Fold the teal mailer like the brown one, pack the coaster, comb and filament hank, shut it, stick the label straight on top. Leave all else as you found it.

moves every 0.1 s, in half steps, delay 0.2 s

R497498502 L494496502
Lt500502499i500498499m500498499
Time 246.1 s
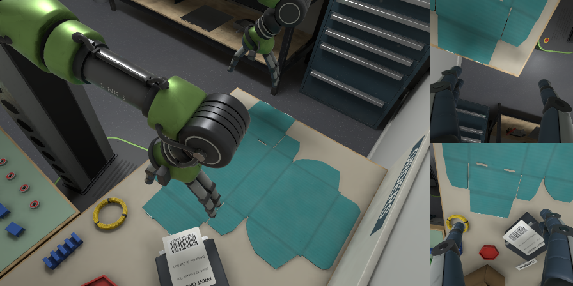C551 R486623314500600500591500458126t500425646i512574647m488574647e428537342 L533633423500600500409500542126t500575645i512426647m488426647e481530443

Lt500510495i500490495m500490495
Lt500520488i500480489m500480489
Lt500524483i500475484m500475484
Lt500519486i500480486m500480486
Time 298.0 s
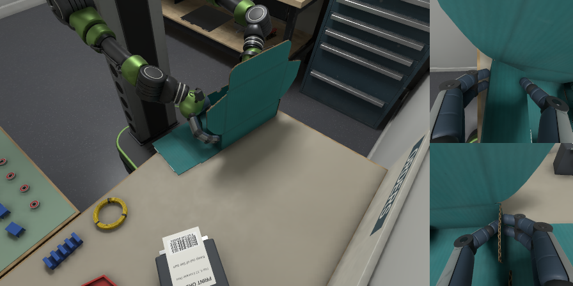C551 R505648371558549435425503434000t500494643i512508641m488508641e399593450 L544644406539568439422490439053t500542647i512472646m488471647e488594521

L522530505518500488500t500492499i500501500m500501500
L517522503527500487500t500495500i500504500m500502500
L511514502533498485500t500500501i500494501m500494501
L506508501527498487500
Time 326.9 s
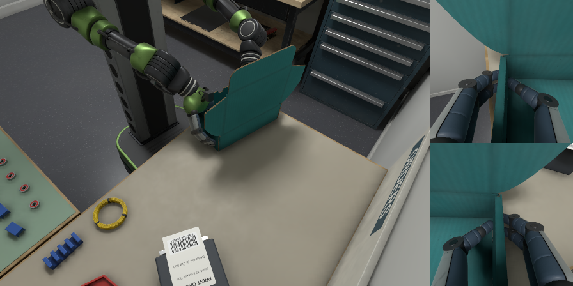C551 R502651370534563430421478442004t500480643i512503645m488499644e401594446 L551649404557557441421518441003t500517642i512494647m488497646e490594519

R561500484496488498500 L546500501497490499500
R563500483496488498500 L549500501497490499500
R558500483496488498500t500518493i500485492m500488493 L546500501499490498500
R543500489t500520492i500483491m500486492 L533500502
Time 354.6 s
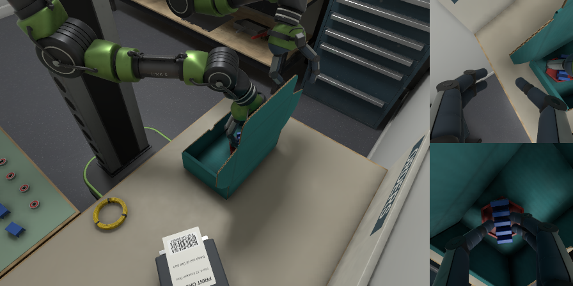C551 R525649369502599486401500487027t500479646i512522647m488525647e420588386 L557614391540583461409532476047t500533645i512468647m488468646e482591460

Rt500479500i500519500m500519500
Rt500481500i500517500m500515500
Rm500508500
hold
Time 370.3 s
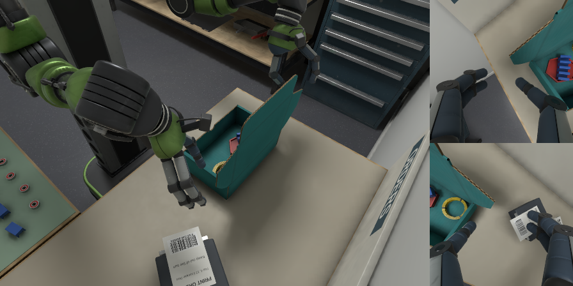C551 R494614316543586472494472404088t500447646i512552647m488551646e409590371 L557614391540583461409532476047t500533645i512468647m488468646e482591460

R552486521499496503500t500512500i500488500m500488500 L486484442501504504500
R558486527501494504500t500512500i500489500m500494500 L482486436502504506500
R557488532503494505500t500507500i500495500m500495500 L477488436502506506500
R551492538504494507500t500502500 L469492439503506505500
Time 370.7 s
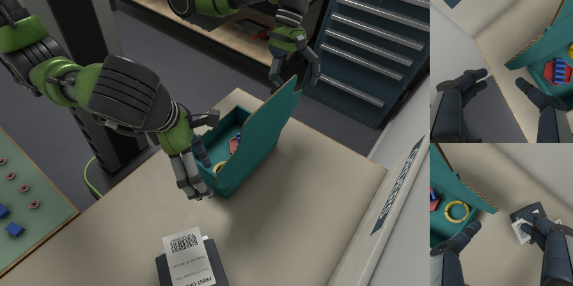C551 R500613319542586472495472404062t500459646i512539647m488538646e414588369 L556613385538584461408531477047t500533645i512468647m488468646e485589456

R547494543504494507500t500504500i500497500m500497500 L464494442503506505500
R545496543504496507500t500514497i500489498m500489498 L462496446504502507500
R535494535508510504500t500503500i500498500m500498500 L471492459503490512500
R523492523514526503500t500511498i500491499m500491499 L478490474503476519500
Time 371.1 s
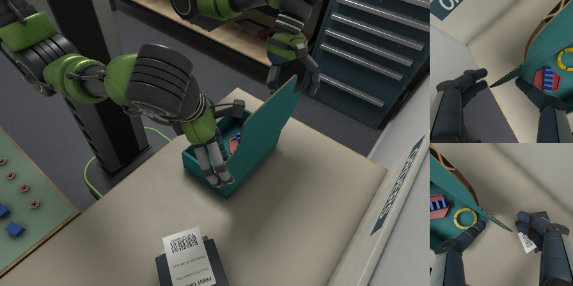C551 R509612324540588476499474403052t500466645i512534647m488534646e420586368 L551612375534586462406529480047t500533645i512468647m488468646e486588451

R513488516518540502500t500494501i500503501m500503501 L486488485504464524500
R508486512520546501500t500495501 L488486489502460525500
R503486512521546498500m500504501 L490486492499456524500
R502488513519548497500 L490488495498456523500
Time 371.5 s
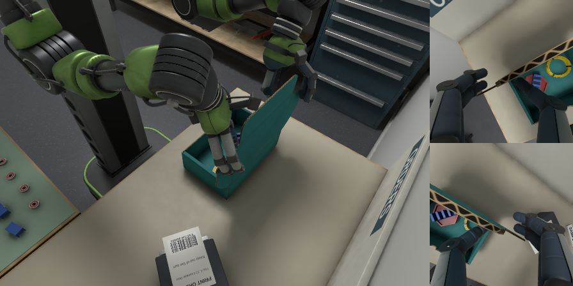C551 R513611328535591477486481403039t500472645i512529646m488529646e422585368 L548611370530590468407520469047t500533645i512468647m488468646e488586448

R499490513517548493500 L487490499494454520500
R497490514516548492500 L484490501489454517500
R495492518516548487500 L481490503485452514500
R496492524515546486500m500496499 L477492501484454513500
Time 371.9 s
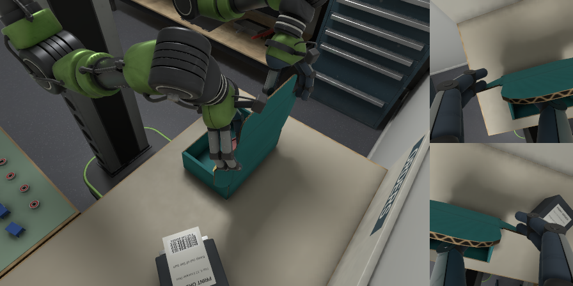C551 R513609330530593478464490407048t500467645i512532647m488534647e421586369 L547609369526593473414509450048t500533645i512468647m488466647e488586448

R502494532513544487500 L468492492485456510500m500505500
R510494541511538488500m500494499 L460494483487462509500t500501501
R518496546508526490500m500492499 L457496475489474505500m500508499
R522498545502514492500t500503499i500498499m500495499 L460498471t500498500i500503499m500505499
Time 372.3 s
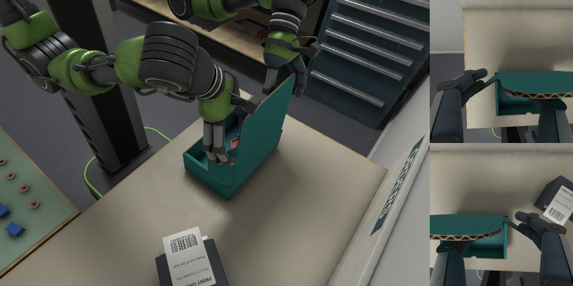C551 R513608333530593478439501421051t500467645i512532647m488538647e416589374 L543608369526593473431498428050t500532645i512468647m488462647e482589453

R517498534499506496500t500506499i500495499m500493499 L470498476t500493499i500505499m500508499
Rt500510498i500488498m500490499 Lt500489497i500511498m500510498
Rt500514497i500480497m500485498 L488498493499500498500t500487496i500520497m500514497
R502498506t500514496i500476496m500484497 L493498497t500489496m500515497
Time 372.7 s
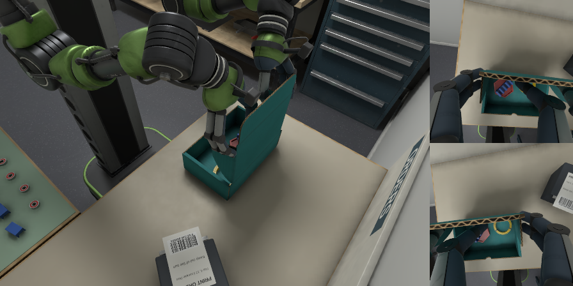C551 R515608338532592477432504426053t500469645i512539647m488539647e415589376 L539608366527592472438495422053t500531645i512461647m488461647e480590453

R494498494t500507498i500478497m500488498 L504498507500502500500t500509502i500509499m500505500
R486498478501496502500t500486503i500490499m500498500 L518498517501504502500i500510499
R481500467501490504500i500491499 L529498522503510501500i500511499m500501501
R480502463497482507500i500495499m500503501 L535500525506518498500t500506501i500511498
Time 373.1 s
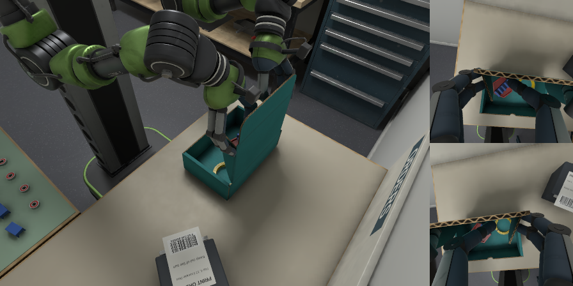C551 R515608339531592476432505427033t500484641i512538647m488530646e414589376 L538608366527592472438495421039t500520642i512461647m488468646e479590453

R487504470494472509500i500498500m500502501 L530504516508528495500i500507499m500503500
R496506479489466509500i500501500 L520506508511534491500i500499500
R502506489488460510500i500502500m500501500 L511506498512540490500i500497501m500501500
R503506493488460510500m500499499 L505506497512540490500i500496501
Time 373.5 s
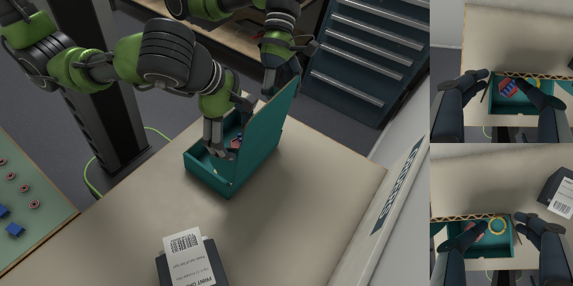C551 R513608333531593478440501420046t500468645i512529646m488532647e417588373 L544608369525593473431498428045t500533645i512472646m488468647e484588452

R502502496491470508500i500502500 L502504496509530492500m500499500
Rm500499500
R500500500
hold
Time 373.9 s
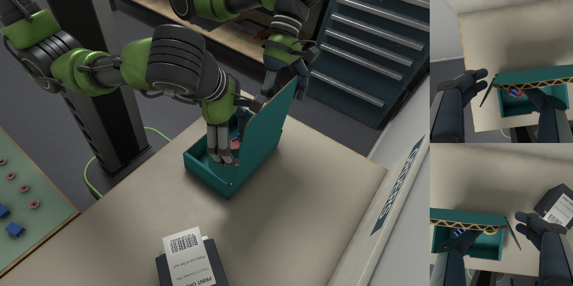C551 R514609332530593479456493410047t500467645i512531646m488532646e420587370 L545609368525593473418506443047t500533645i512468647m488469647e486587449

hold
hold
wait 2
R507498503503504501500 L499498496499494503500
R514496507506510498500 L497498488501486504500
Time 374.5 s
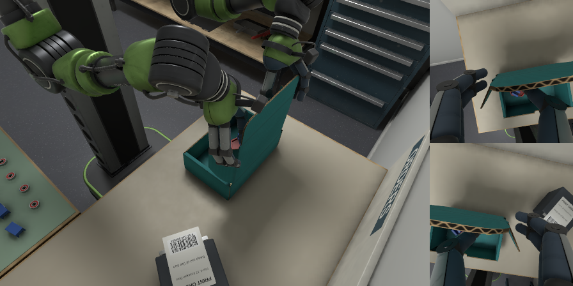C551 R514610332530593479458493410047t500467645i512532646m488532647e420586370 L545609368525593473417506444048t500533645i512468647m488468647e487587449

R517496515508516497500 L490498485499482506500
R513496523507518496500 L481498486496482505500
R508498526504514495500 L477498491494486502500
R500498526498508494500 L476498496493492497500
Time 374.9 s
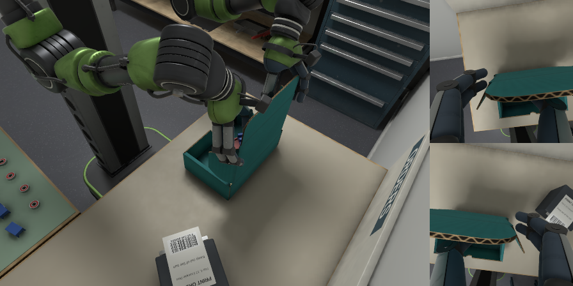C551 R516609333529593480452496413047t500467645i512532646m488532647e421586371 L544609366525594475422504438048t500533645i512468647m488467647e486587448

R493500526493504490500 L476500504492496491500
R488500522491502487500 L477502508490500488500m500505499
R488500518m500494499 L482500509m500506499
R492500510496500493500m500492499 L487500506494500494500m500508499
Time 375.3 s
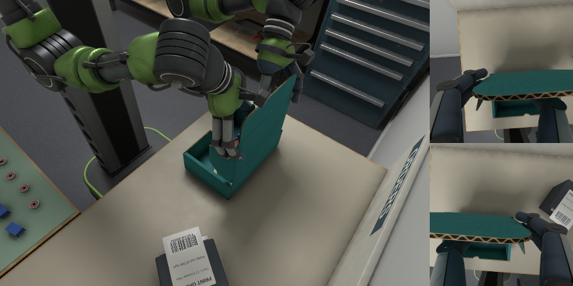C551 R516609337532592477448497415050t500467645i512532646m488537647e418588374 L541609366529592472424504435050t500533645i512468647m488463647e482589451

Rm500491498 Lm500509499
Rm500490498 Lm500510499
Rm500490498 Lm500511498
Rm500489498 Lm500511498
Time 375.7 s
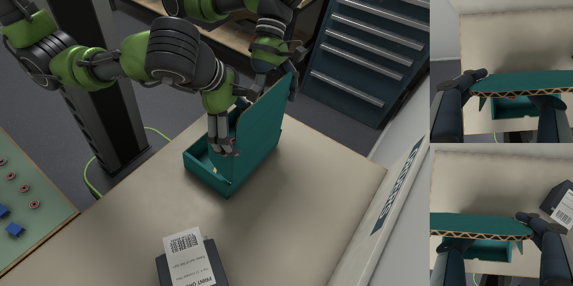C551 R515610338535590475448496415050t500467645i512532646m488536647e415589375 L540610367531590470424504435050t500533645i512468647m488463647e480590453

Rm500489499 Lm500512498
Rm500489499
Rm500488499 Lm500512498
Lm500512498
